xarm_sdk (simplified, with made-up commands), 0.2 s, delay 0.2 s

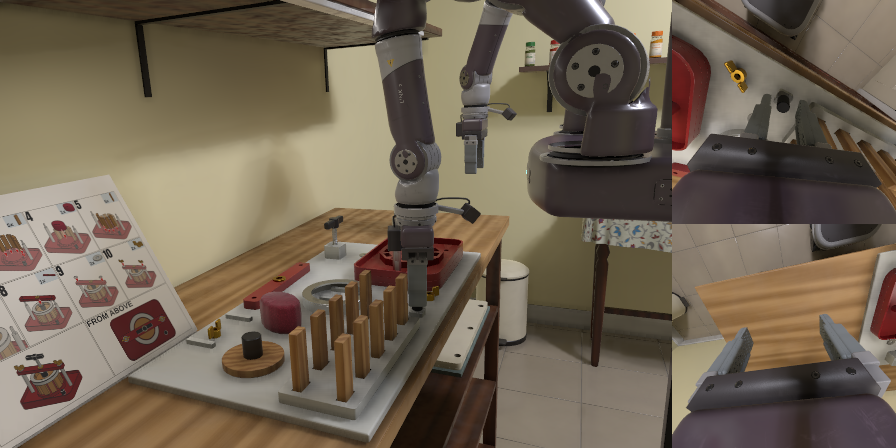R 323 -433 1029, 0 0 -100, 0 100 0, 94. L 309 157 900, 0 0 -100, -31 95 -1, 36. Base. Camera 80 936 1222, 42 -88 -24, -91 -42 -5
right.set_servo_cartesian([322.5, -433.0, 1029.0, 179.9, -0.1, 180.0])
right.set_gripper_position(850)
left.set_servo_cartesian([308.8, 156.8, 899.8, -179.7, 0.1, -161.9])
left.set_gripper_position(325)
base.move(0.0, 0.0, 0.0)

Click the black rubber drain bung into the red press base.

right.set_servo_cartesian([322.8, -432.9, 1028.8, 180.0, 0.0, 180.0])
left.set_servo_cartesian([309.1, 156.0, 890.4, -179.6, 0.2, -161.9])
base.move(0.2, -0.1, 0.0)
